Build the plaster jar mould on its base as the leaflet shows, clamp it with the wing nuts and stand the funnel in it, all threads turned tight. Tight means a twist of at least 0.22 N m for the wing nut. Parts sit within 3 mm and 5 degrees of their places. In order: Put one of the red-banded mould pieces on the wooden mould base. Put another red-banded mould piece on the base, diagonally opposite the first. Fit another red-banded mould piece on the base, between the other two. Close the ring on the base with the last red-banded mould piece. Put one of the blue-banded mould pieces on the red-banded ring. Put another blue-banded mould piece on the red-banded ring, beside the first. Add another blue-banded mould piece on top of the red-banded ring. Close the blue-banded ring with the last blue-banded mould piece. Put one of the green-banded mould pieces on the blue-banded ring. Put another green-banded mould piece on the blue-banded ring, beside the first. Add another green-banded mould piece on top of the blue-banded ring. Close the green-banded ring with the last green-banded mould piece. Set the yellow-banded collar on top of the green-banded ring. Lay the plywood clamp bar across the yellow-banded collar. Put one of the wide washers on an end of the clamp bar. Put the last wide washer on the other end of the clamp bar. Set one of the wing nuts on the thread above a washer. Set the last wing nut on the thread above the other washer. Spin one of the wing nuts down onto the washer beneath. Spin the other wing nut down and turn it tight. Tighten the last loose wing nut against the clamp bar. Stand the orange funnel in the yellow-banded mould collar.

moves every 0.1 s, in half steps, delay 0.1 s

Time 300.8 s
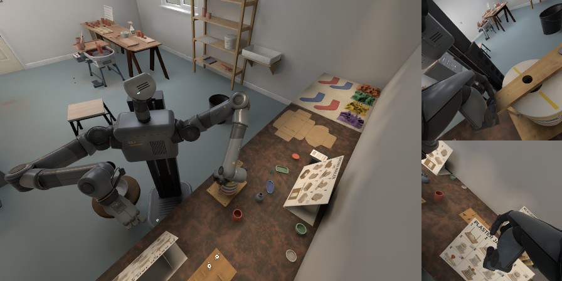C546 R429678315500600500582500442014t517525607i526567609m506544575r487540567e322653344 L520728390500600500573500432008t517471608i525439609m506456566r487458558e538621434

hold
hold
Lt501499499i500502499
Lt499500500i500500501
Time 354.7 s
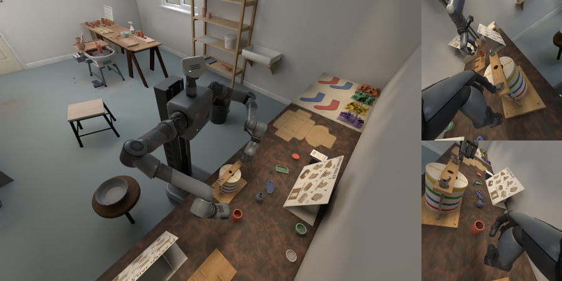C546 R516728339500600500596500528007t517530608i525563609m506544575r487540566e425635363 L563723429500600500548500588031t517486624i526421626m506456575r487460567e575679537

L499468502i500499499
L500478500i500502500
hold
hold
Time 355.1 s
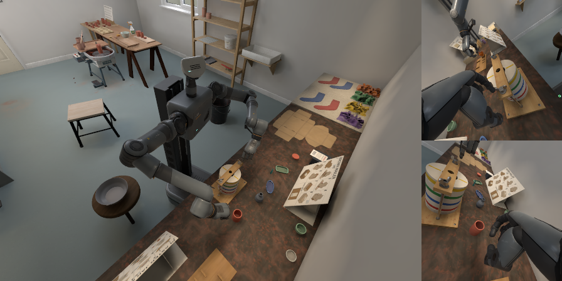C546 R516728339500600500596500528007t517530608i525563609m506544575r487540566e425635363 L563718429500600500548500588032t517486624i527420625m506456575r487460567e576677538

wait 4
L499500502
hold
hold
hold
L498488499
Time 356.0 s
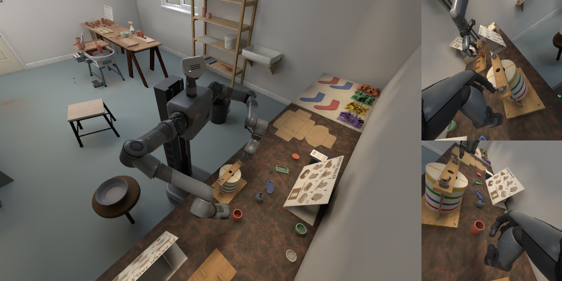C546 R516728339500600500596500528007t517530608i525563609m506544575r487540566e425635363 L563719429500600500548500588031t517486624i526421625m506456575r487460567e576677538

L495476493500504500500
L478466474500510500500
L458464452500514500500
L439476428500522500500
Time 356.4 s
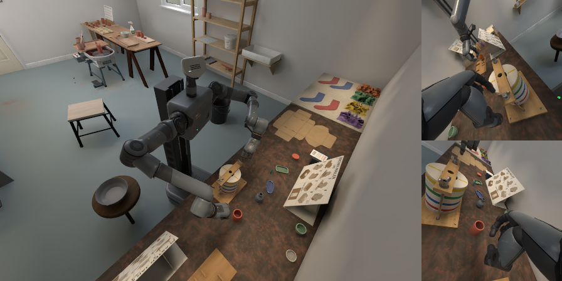C546 R516728339500600500596500528007t517530608i525563609m506544575r487540566e425635363 L560713425500600500552500585031t517486624i526421625m506456575r487460567e577676535

L423490411500530500500
L416498404500532500500
L416500404500532500500
L421500411500528500500e473488385
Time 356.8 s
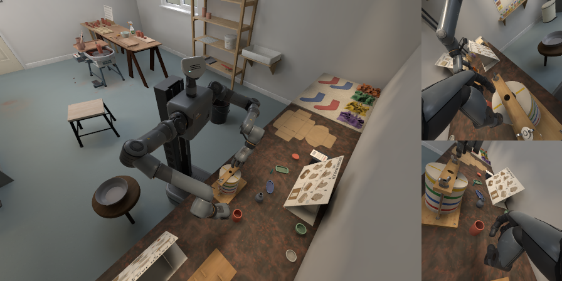C546 R516728339500600500596500528007t517530608i525563609m506544575r487540566e425635363 L543711406500600501570500572031t517486624i526421625m506456575r487460567e577676511

L429504421498522499500
L448516440498514499500
L466526459497508501500
L482530479497504501500
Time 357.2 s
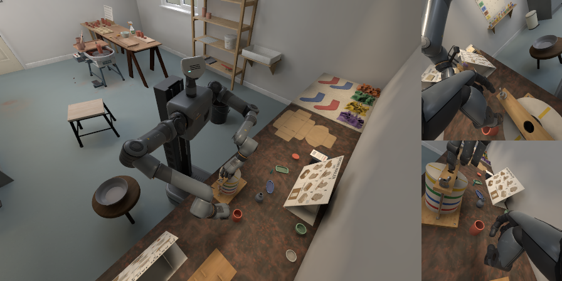C546 R516728339500600500596500528007t517530608i525563609m506544575r487540566e425635363 L529713390500600501580499560031t517486624i526421625m506456575r487460567e570674489

L493528492
L498516499
L500506500
hold
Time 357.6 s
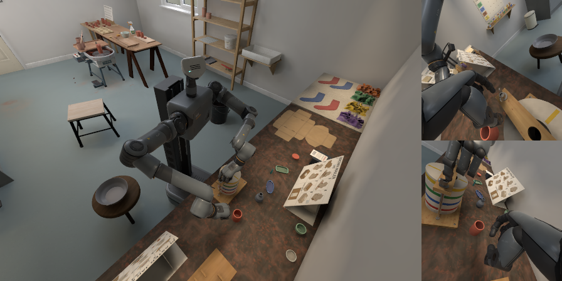C546 R516728339500600500596500528007t517530608i525563609m506544575r487540566e425635363 L527718388500600500581500559031t517486624i526421625m506456575r487460567e568677486

hold
L500506500
L503512499
L503518499
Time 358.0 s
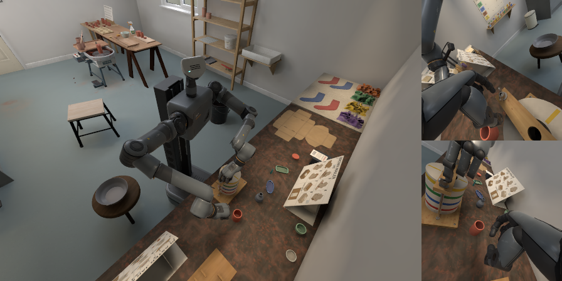C546 R516728339500600500596500528007t517530608i525563609m506544575r487540566e425635363 L527719388500600500581500559031t517486624i526421625m506456575r487460567e568677486

L499520502
L485514510
L475504521
L481500531
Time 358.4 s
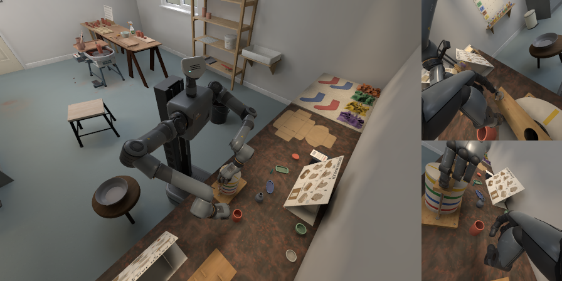C546 R516728339500600500596500528007t517530608i525563609m506544575r487540566e425635363 L526722389500600500581500559031t517486624i526421625m506456575r487460567e567679487

L493500537
L511500538i500501499
L528500529
L537500511i500504499
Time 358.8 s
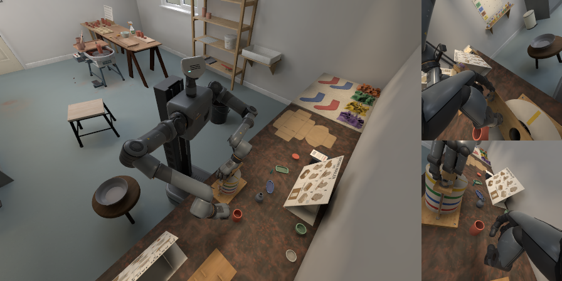C546 R516728339500600500596500528007t517530608i525563609m506544575r487540566e425635363 L526722396500600500580500559033t517486624i527418625m506456575r487460567e570680493

L539500491e504488497
L529502475i500505500
L517500464i500505500
L500500462i500504500
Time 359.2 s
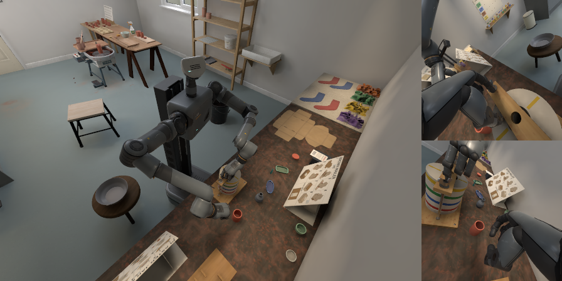C546 R516728339500600500596500528007t517530608i525563609m506544575r487540566e425635363 L532723394500600500581500559031t517486624i526421625m506456575r487460567e571679493

L482500465
L469502478i500498501
L461502492i500495501
L461502513i501493501
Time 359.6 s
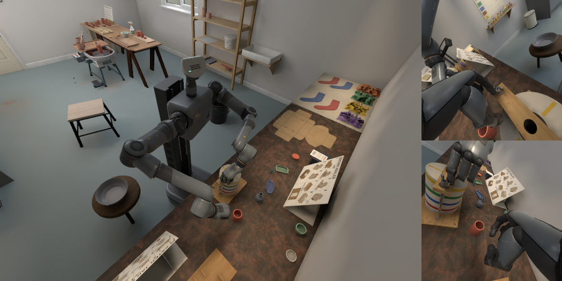C546 R516728339500600500596500528007t517530608i525563609m506544575r487540566e425635363 L529723389500600500581500559028t517486624i526428624m506456575r487460567e568678487

L469502528i501491501
L485504540i501493500
L505502541i500497500
L524500531
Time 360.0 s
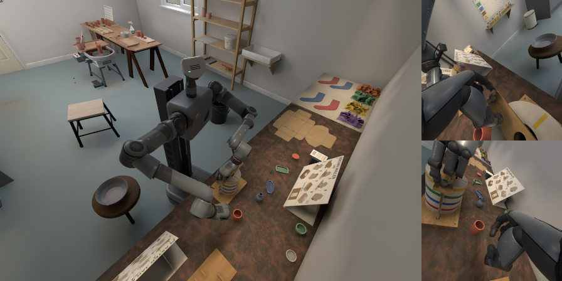C546 R516728338500600500596500528007t517530608i525563609m506544575r487540566e425635363 L524723394500600500580500559033t517486624i527417625m506456575r487460567e569680491

L535500515i500503500
L537500495i500505500
L534500480i499506500
L520500468i499507499
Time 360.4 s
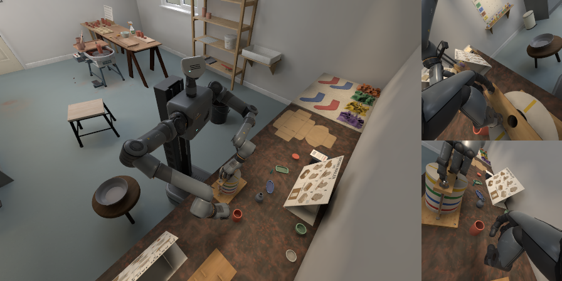C546 R516728339500600500596500528007t517530608i525563609m506544575r487540566e425635363 L530723396499600500581500559034t517486624i527416625m506456575r487460567e571680495

L507502458
L487502461i500502500
L471500470
L462502491i500497501e495494488
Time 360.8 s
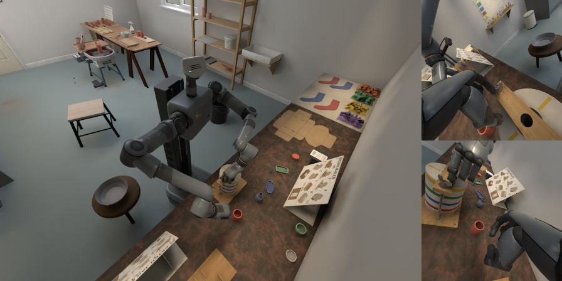C546 R516728339500600500596500528007t517530608i525563609m506544575r487540566e425635363 L532723390499600500581500559029t517486624i526425624m506456575r487460567e568679489

L459502509i501495501
L468502526i501493500
L481504540i501494500
L501500539i500497500
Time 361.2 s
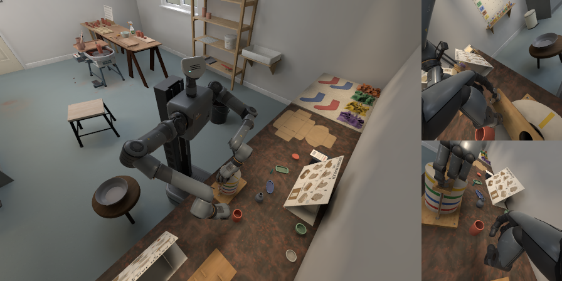C546 R516728338500600500596500528007t517530608i525563609m506544575r487540566e425635363 L524723391500600500580500560032t517486624i527420625m506456575r487460567e568679489

L519500533
L532500517i500502500
L538500500i500504500
L535500482i500506500
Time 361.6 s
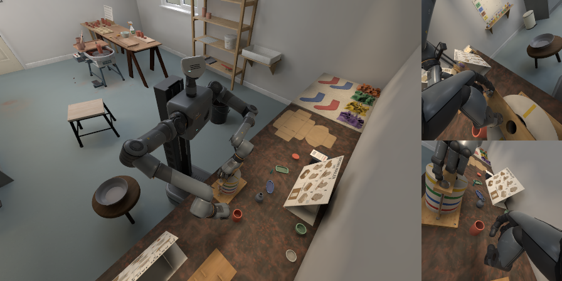C546 R516728339500600500596500528007t517530608i525563609m506544575r487540566e425635363 L529723397500600500581500559034t517486624i527415625m506456575r487460567e571680495

L523500469i499507500
L508500461i500506500
L491500461
L475502471
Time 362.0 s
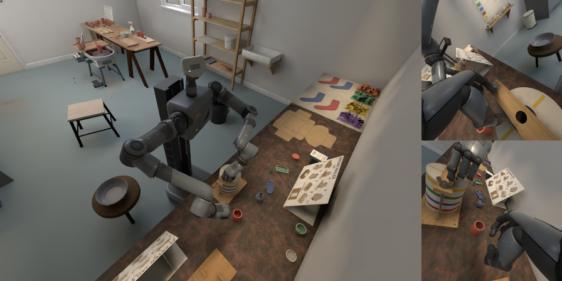C546 R516727339500600500596500528007t517530608i525563609m506544575r487540566e425635363 L532723392500600500581500559030t517486624i526424625m506456575r487460567e569679491

L463502484i500497500
L460502503i501495500
L463502521i501493500
L478504536i501492500
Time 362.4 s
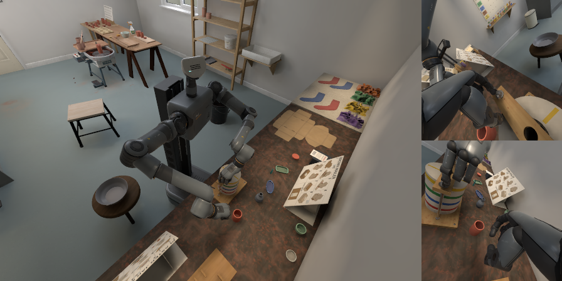C546 R516728339500600500596500528007t517530608i525563609m506544575r487540566e425635363 L526723389500600500580500560029t517486624i526425624m506456575r487460567e568679487

L495502543
L515500535i500499500
L531500523
L537500504i500503501
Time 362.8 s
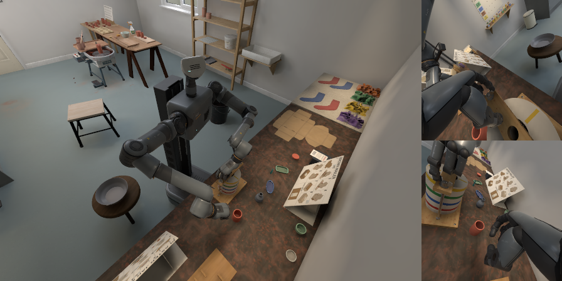C546 R516728339500600500596500528007t517530608i525563609m506544575r487540566e425635363 L526723397500600500580500559034t517486624i527416625m506456575r487460567e570680494

L537500486i500505501
L525500470i499507500e496484478
L512502461i499506500e490486467
L496500461i500504500
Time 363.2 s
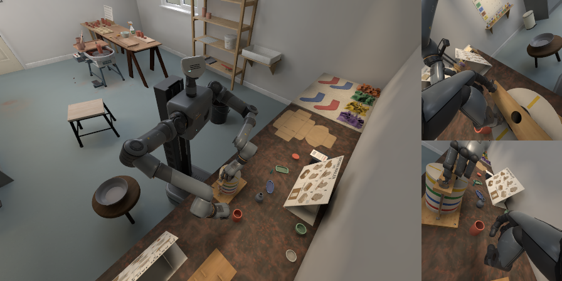C546 R516728339500600500596500528007t517530608i525563609m506544575r487540566e425635363 L532724394500600500581500559031t517486624i526421625m506456575r487460567e570679493

L477500467
L465502481
L460502499i501495500
L464502517i501493500
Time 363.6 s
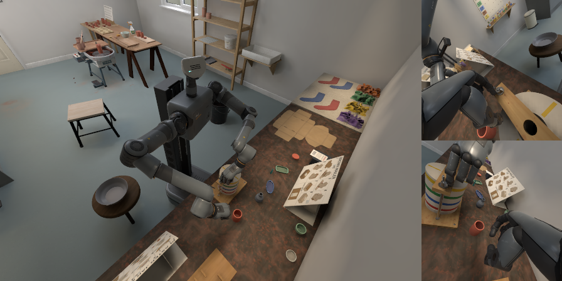C546 R516728339500600500596500528007t517530608i525563609m506544575r487540566e425635363 L529723389500600500580500559028t517486624i526428625m506456575r487460567e568678487

L468504530i501491500
L478506527i501492500
L487504516i501495500
hold
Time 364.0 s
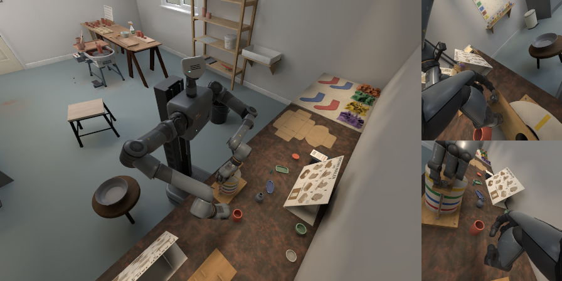C546 R516728339500600500596500528007t517530608i525563609m506544575r487540566e425635363 L524724392500600500580500560033t517486624i527417625m506456575r487460567e569679490

Li500502500
Li500504500
L500494496i500505501
L502488492i499506501
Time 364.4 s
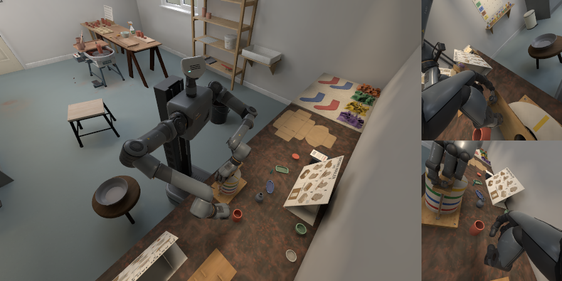C546 R516728339500600500596500528007t517530608i525563609m506544575r487540566e425635363 L523724393500600500580500559034t517486624i527416625m506456575r487460567e569679490

L503476495
L501468498i500505500
L500476500
Li500500499
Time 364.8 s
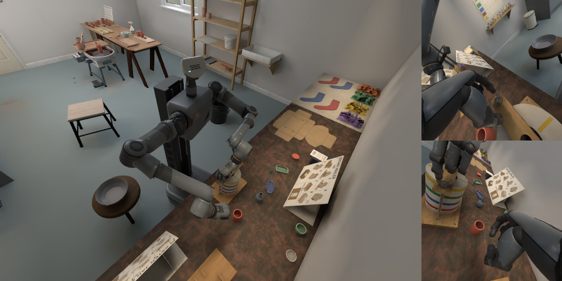C546 R516728339500600500596500528007t517530608i525563609m506544575r487540566e425635363 L524718391500600500581500559031t517486624i526422626m506456575r487460567e569677489

hold
Li500498500
L500498500t500498500i500503500
L499488502t500492500i499509500
L499478502t500488500i499512500
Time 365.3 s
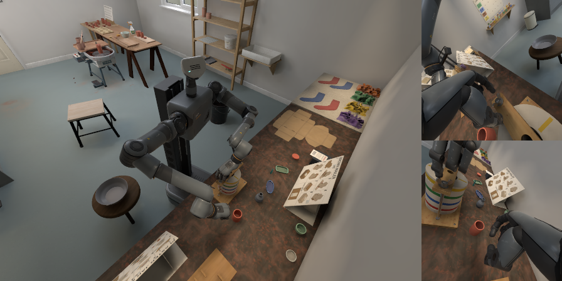C546 R516728339500600500596500528007t517530608i525563609m506544575r487540566e425635363 L524718391500600500581500559030t517486624i526422625m506456575r487460567e569677489

L500472500t500489500i500505500
L500472500t500497500i500505500
L500484500t500497500
Lt500496499i499507499r500500499
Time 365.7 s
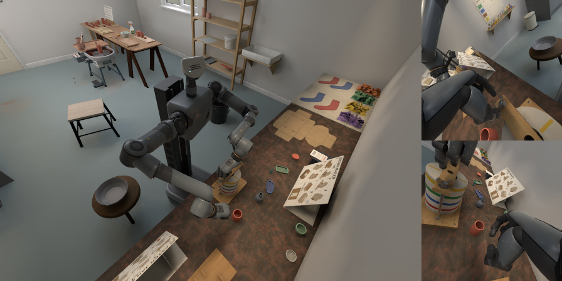C546 R516728339500600500596500528007t517530608i525563609m506544575r487540566e425635363 L524713392500600500580500559014t517475624i525432625m506456575r487460567e570675488

Lt500499500i500501500r500500499
Lt500496499i499504499
Lt500500501i500498500r500500501 B501500499
Lr500500501 B504500489
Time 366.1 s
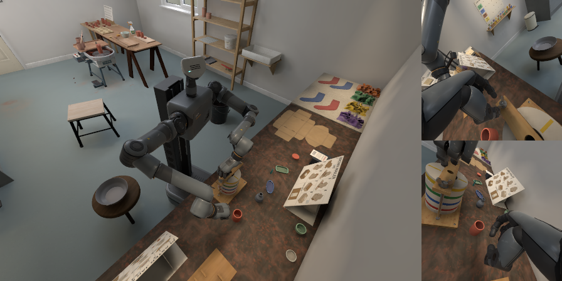C546 R516728339500600500596500528007t517530608i525563609m506544575r487540566e425635363 L524712391500600500581500559009t517472623i525437625m506456575r487460566e570675488

B511500472
R499502497 L499500497t500501500 B518499454
R498504495 B521499446
B520499449
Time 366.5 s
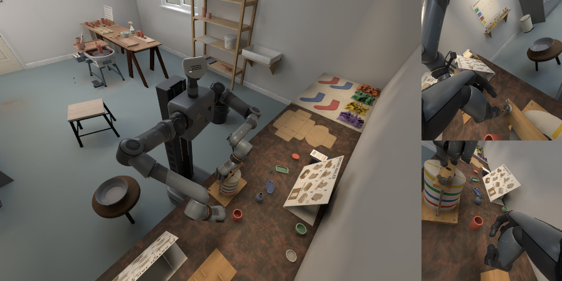C546 R509727333500600500598500521007t517530608i525563609m506544575r487540566e420635364 L520712386500600500585500553010t517472624i525435625m506456575r487460567e573675478

B516499461
B509500478
R502496507
L502498507
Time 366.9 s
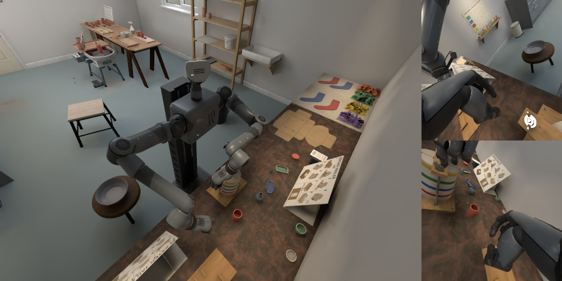C546 R495728324500600501600500508007t517530608i525563609m506544575r487540566e410635367 L513712374500600501591500542011t517473624i525435625m506456575r487460567e577674460

hold
hold
hold
hold
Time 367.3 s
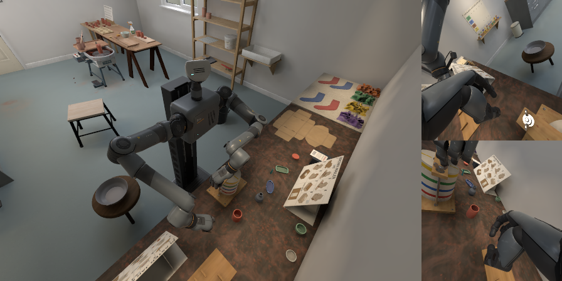C546 R496728325500600500600500509007t517530608i525563609m506544575r487540566e411635366 L514712375500600500590500543011t517473624i525435625m506456575r487460567e578675461

L499498502
hold
hold
L500498500
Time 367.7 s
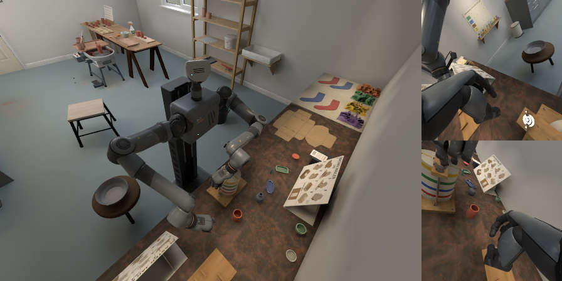C546 R496728325500600500600500509007t517530608i525563609m506544575r487540566e411635366 L514712375500600500590500543011t517473624i525435625m506456575r487460567e578675461

L499490502500494500500
L503482505500486500500
L509486518500474500500
L517496533500462500500
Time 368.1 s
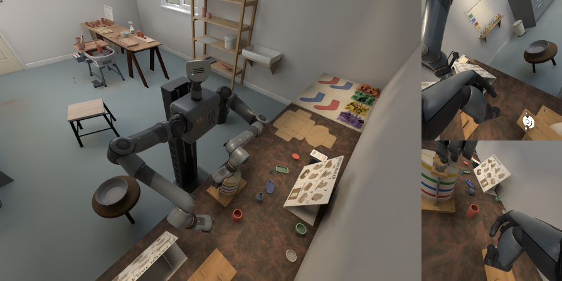C546 R496728325500600500600500509007t517530608i525563609m506544575r487540566e411635366 L514710376500600500588500547011t517473624i525435625m506456575r487460567e579674462

L524508545500450500500
L524518549500442500500
L519524541500448500500
L512528529499462502500
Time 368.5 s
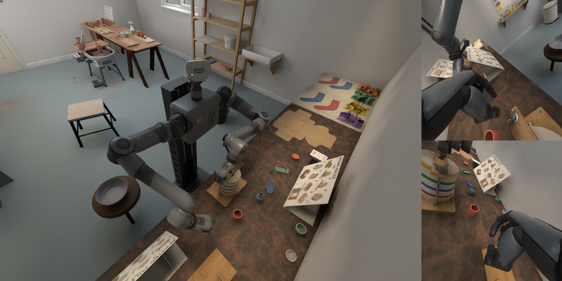C546 R496728325500600500600500509007t517530608i525563609m506544575r487540566e411635366 L518711383500600500570500572011t517473624i525435625m506456575r487460567e586676474

L508526515500480500500
L503522505
L500514500502498501500
L500504500
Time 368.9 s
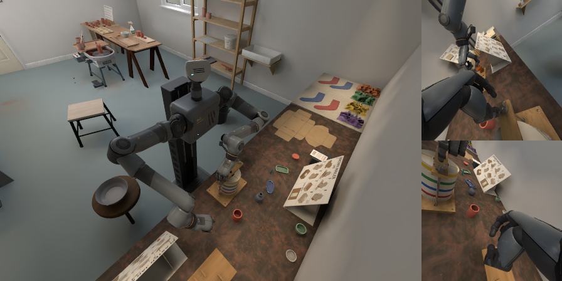C546 R496728325500600500600500509007t517530608i525563609m506544575r487540566e411635366 L520717388500600500551500586011t517473624i525435625m506456575r487460567e587681480

L500498500500500500500
hold
hold
hold
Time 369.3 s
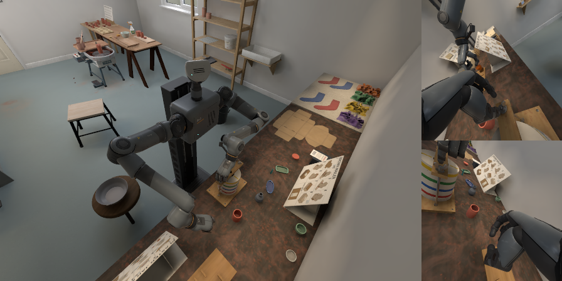C546 R496728325500600500600500509007t517530608i525563609m506544575r487540566e411635366 L520717388500600500550500586011t517473624i525435625m506456575r487460567e587681480

L501502503500506500500
L503502503500514500500
L505502504500524500500
L503504503500528500500
L503514503500520500500
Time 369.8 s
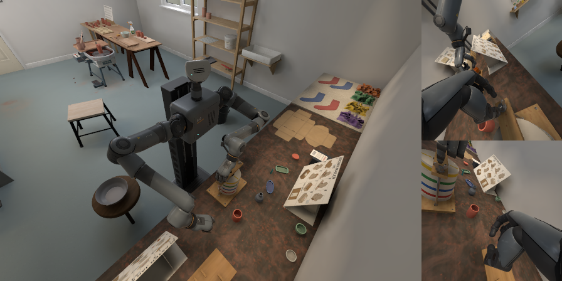C546 R496728325500600500600500509007t517530608i525563609m506544575r487540566e411635366 L521718389500600500559500581011t517473624i525435625m506456575r487460567e587680480

L501522503500510500500
L499524502500504500500
L500522500500506500500t500497500i500501501
L500514500500532500500t500496499i500501500
